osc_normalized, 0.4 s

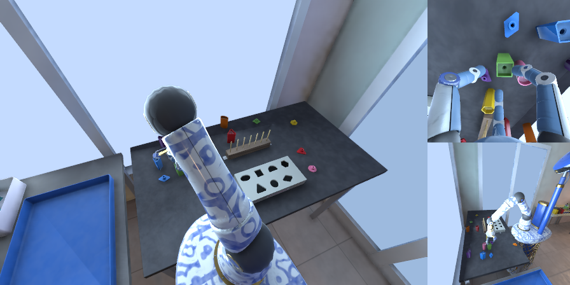R 513 36 109, -2 0 -100, 93 -36 -2, 55, tips 0 -35 147, 31 18 147, -31 18 147. Base. Camera 10 116 803, 59 -30 -75, -45 -89 0

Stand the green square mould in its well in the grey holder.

[0.022, 0.038, -0.007, 0.000, 0.000, 0.000, 0.23, 0.000, 0.000, 0.000, 0.000, 0.000, 0.000, 0.000, 0.000, 0.000, 0.000, 0.000, 0.000]
